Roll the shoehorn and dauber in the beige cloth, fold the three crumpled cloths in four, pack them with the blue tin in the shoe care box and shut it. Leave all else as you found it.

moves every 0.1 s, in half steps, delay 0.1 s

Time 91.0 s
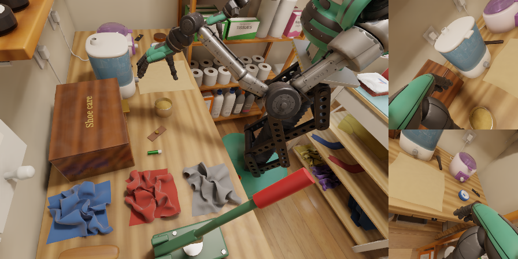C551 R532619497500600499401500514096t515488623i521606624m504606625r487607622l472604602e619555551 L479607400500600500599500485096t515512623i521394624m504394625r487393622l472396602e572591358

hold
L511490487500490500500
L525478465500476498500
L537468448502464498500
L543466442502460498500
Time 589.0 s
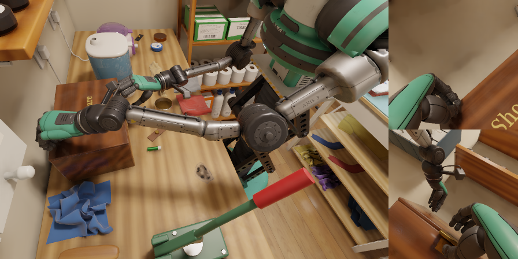C551 R454617369434558452453418466036t515521625i521572625m504573626r487573622l473575609e561613454 L419615332456590504590544506000t514456623i522447626m504449625r487449622l473447610e547583325

L500512500t501492497i499506498m500502499
Lt503478489i498514494m500506497
Lt505467479i498522489m500510495
Lt505470481i498520490
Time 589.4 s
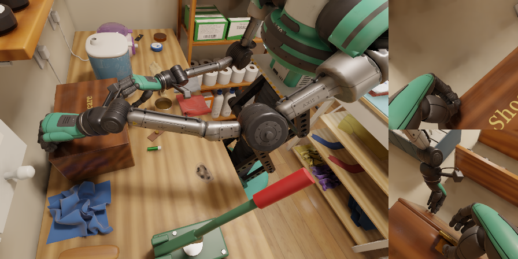C551 R454617369434558452453418467036t515521625i521572625m504573626r487573622l473575609e561613454 L419616332455589504589544506000t514452622i522448626m504448625r487449622l473447610e547583325

Lt506469480i498521489m501510495
hold
Li501522489
hold
Li499521489
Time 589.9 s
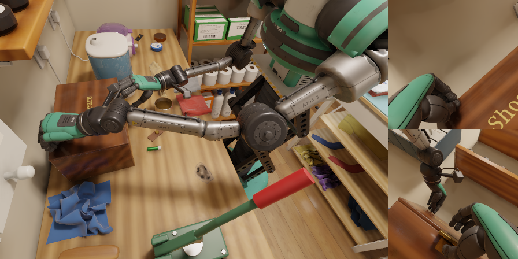C551 R454617369434558452453418467036t515521625i521572625m504573626r487573622l473575609e561613454 L419616332455589504589545505000t512449620i521449625m503448624r487449622l473447610e547583325

Lt508470481i499522489
Lt506477486i500517492m502508496
R498504498 L502508498t504484491i500512495m502506498
R496506498 L500510498t503492495i501508497m501503499
R494506499 L500512498t502501499i503503499m500501500
R494506497 Lt500506501i499499501m500500501
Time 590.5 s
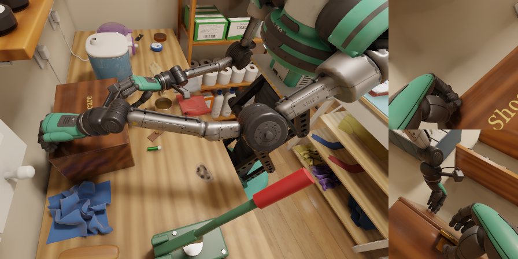C551 R453617369434558452453418467036t515521625i521572625m504573626r487573622l473575609e561613454 L419616332455589504589545505000t513450620i523449625m503448624r487449622l473447610e547583325

R492506497 Lt500505501
R490504497 Lt500504501
R490500497
R492500497
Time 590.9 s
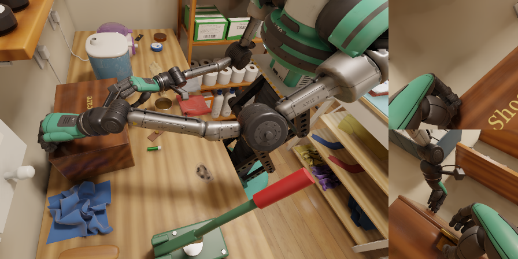C551 R452618369434558452453418467036t515521625i521572625m504573626r487573622l473575609e560612453 L419616332455589504589545505000t513454621i523448626m503448624r487449622l473447610e547583325

R492502497500500500500 Lt501495498i500504498m500501500
R494502497 Lt503481491i498512494m500505498
Lt506469482i497519490m501509496
Lt506469482i497519490
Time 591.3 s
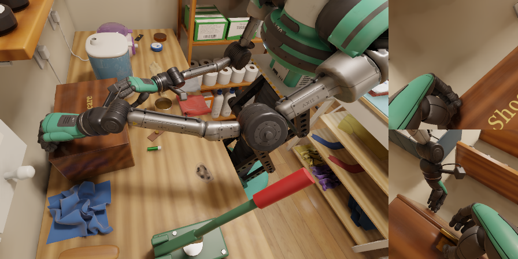C551 R451618368434558452453418467036t515521625i521572625m504573626r487573622l473575609e559612452 L419616332455589504589545505000t513449619i522451624m503448624r487449622l473447610e547583325

hold
Lm502510495
Li500518490
Lt508472483i500519490m503511495
R498500498 Lt507476485i500516492m503510496
Lt505483490i501512495m502508498
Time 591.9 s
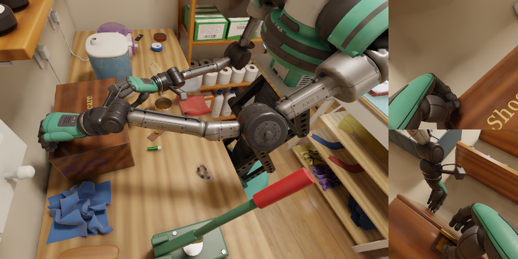C551 R451618368434557452453418467037t515521625i521572625m504573626r487573622l473575609e559612452 L419616332455589504589545505000t512447620i520451624m503447624r487449622l473447610e547583325

Lt503490494i501507498m500506499
Rt501500499 Lt500499498i499502500m500504500
R496502498 Lt498511504i498494503m500500501
R496502498 Lt499511504
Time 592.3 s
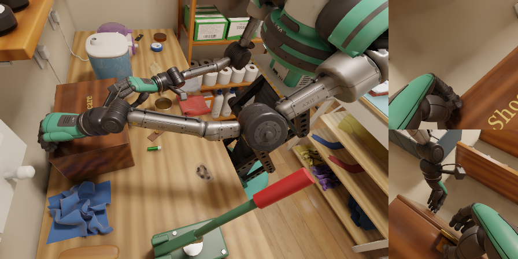C551 R451618368434558452453418467037t515521624i521572625m504573626r487573622l473575609e559612452 L419615332455589504589545505000t514445618i524452625m503448625r487449622l473447610e547583325

Rt500501500
Lt498509503i501498501
Lt498509502
hold
Li501497501
R494500499 Lt497509502
R492500497 Li502496501
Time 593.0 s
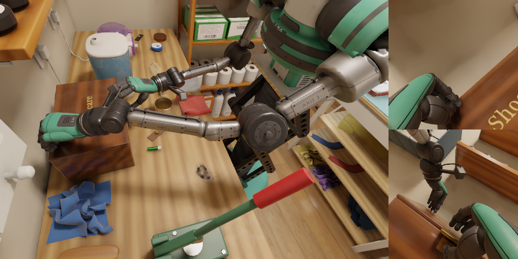C551 R451618368434558452453418467037t515521624i521572625m504573626r487573622l473575609e559612452 L419615332455589504589545505000t514448618i524451625m503448625r487449622l473447610e547583325

R490500497t499502500
R487502495 Lt496508502i502495501
Rt499504500 Lt496508502m501500500
Rt498506500
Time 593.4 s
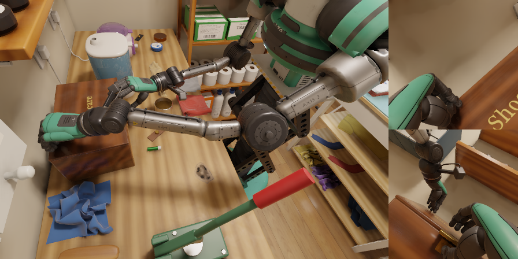C551 R450617368434558452453418467040t516518625i521572625m504573626r487573622l473575609e558612452 L420615332455589504589545505000t513450617i524452625m503447625r487449622l473447610e547583325

hold
Rt498508500
Rt498508499 Li503493502m500502500
Rt498509499
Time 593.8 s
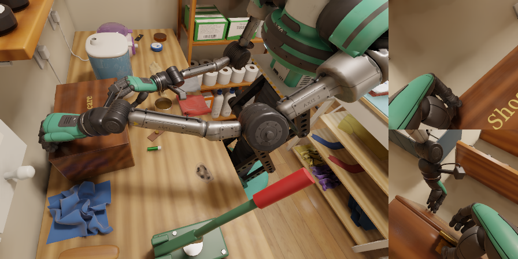C551 R450617368434558452453419466040t515518625i521572625m504573626r487573622l473575609e558612452 L420616332455589504589545505000t511455618i524451625m504446625r487449622l473447610e547583325

Lt499495499i501500500m500504499
Rt499509499 Lt501481491i498509497m501509496
Lt503469482i497516492m501513494
Lt503474484i496512493m501512494
